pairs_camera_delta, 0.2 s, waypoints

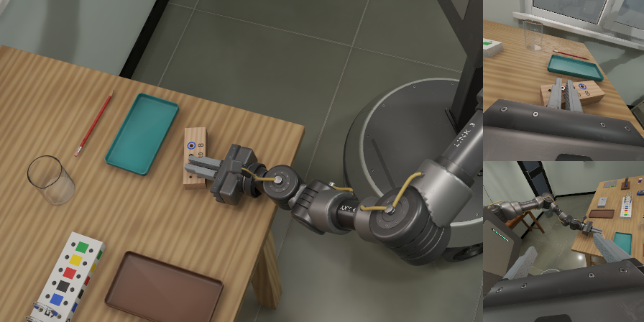R 11 -488 1318, 23 97 -5, -97 24 7, 110. L -98 8 1502, -87 -21 44, 39 -84 38, 9. Camera 1378, -10 -44 -89

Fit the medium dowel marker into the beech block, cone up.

R: position x=+0 y=+0 z=+0 | L: position x=+0 y=+0 z=+0 rotation rx=+0.1 ry=+0.2 rz=+0.4 grip=+15
